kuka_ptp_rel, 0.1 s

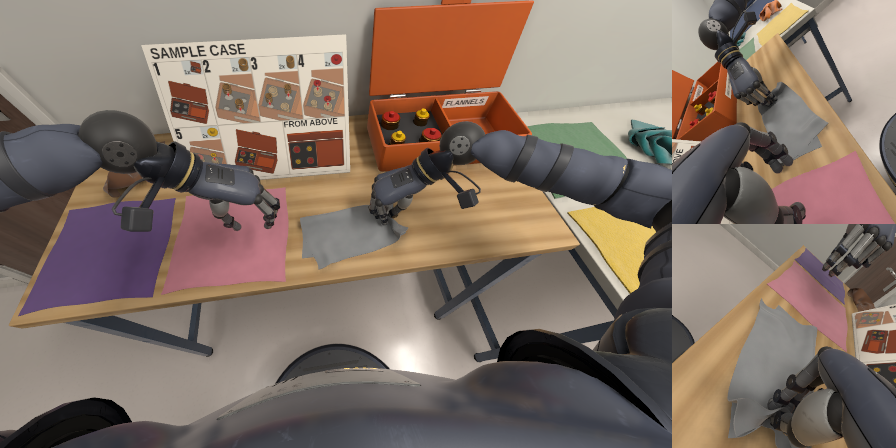R joints 63 60 -78 110 103 -55 -51, 432 -166 870, 0 4 -100, 0 100 4, 0, tips 13 36 125, 23 47 125, 6 48 125, -10 40 61, -21 40 55. L joints 92 57 -96 124 102 -51 -24, 399 110 962, 0 0 -100, -8 100 0, 41, tips 15 -19 125, 24 -75 126, 6 -75 126, -10 -40 66, -21 -39 60. Torso joints 679. Base. Head -8 58. Camera 119 -10 1376, 52 -7 -85, -14 -99 0

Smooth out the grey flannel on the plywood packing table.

R: PTP_REL {A1 1.15, A2 -0.14, A3 -0.33, A4 0.19, A5 0.06, A6 -0.77, A7 0.93}
R: SET_ring({ring_x 0.1, ring_y 0.4, ring_z -1.5})
L: PTP_REL {A1 -0.02, A2 -0.08, A3 -0.01, A4 -0.07, A5 -0.02, A6 0.00, A7 0.02}
L: GRIP(40.9)
